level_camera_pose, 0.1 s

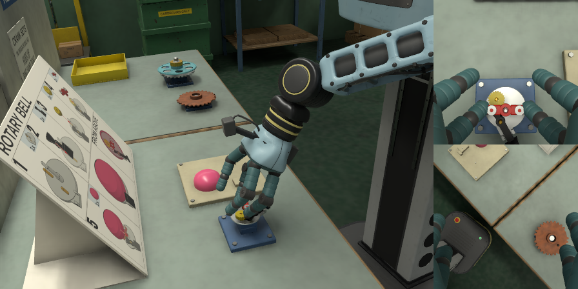R 29 144 1012, -21 90 -38, -88 0 48, 112, tips 19 -66 131, 19 66 131, -19 66 131, -19 -66 131. L 7 403 539, -52 85 -12, -22 0 98, 50, tips 19 33 131, 19 -33 131, -19 -25 131, -19 25 131. Base. Camera 480, -3 48 87, 100 6 0
R507536503479590462412500548112t500500500i500500500m500500500r500500500 L502601385448585488478500598050t500500500i500500500m500500500r500500500 B500500500

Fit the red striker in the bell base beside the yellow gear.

L502602385448585488478500598049t500501500m500511497r500489497
